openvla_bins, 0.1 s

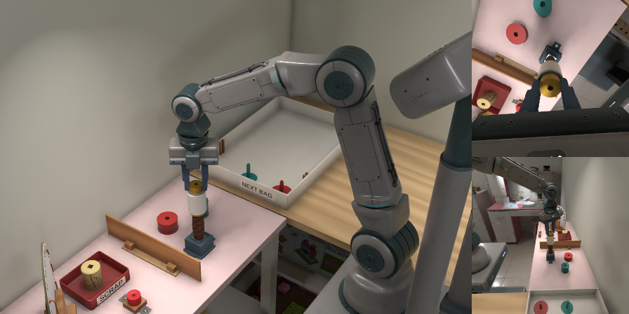R -95 66 1470, 1 82 57, 100 0 -2, 31. Camera 1108, -1 -82 -58

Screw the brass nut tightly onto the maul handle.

128 128 128 128 165 155 0
